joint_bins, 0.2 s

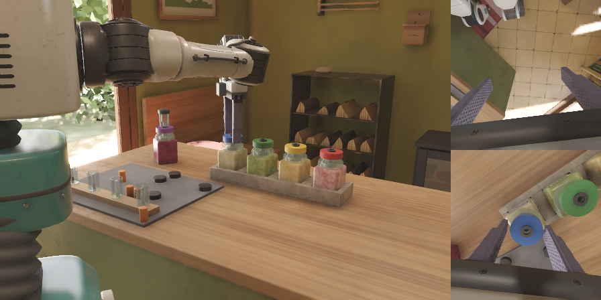R joints 73 66 -64 57 -101 95 83, 478 -594 131, 0 0 -100, -100 7 0, 67. L joints -28 134 53 127 129 -79 63, 316 197 289, 0 0 -100, 0 100 0, 128. Torso joints 384. Base. Camera -701 -144 439, 91 -33 -27, -34 -94 0

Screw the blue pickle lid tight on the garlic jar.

129 128 126 128 129 128 45 133 128 128 128 128 128 128 128 255 128 128 128 128
